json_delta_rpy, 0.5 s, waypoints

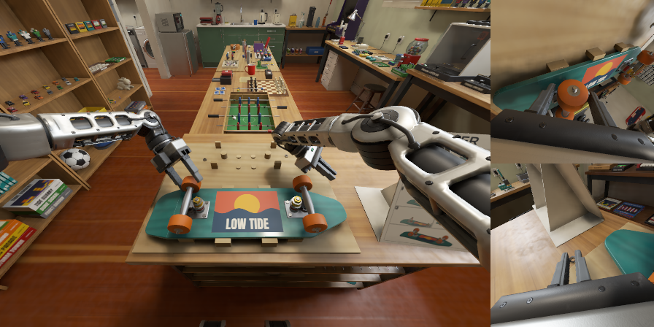R 476 -285 66, -45 -76 -47, -86 51 0, 12. L 427 163 86, -49 -56 -67, -1 -77 64, 63. Base. Head 0 45. Camera 121 0 473, 71 0 -71, 0 -100 0

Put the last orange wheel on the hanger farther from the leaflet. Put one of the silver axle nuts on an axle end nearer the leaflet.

{"right": {"position": {"x": 0.0, "y": 0.0, "z": 0.1}, "grip": 0.00}, "left": {"position": {"x": 17.5, "y": 19.0, "z": 23.4}, "rotation": {"roll": 0.0, "pitch": -0.1, "yaw": 0.1}}, "base": {"forward": -0.1, "left": 0.0, "turn_left": 0.0}, "head": {"pan": -0.1, "tilt": -0.1}}
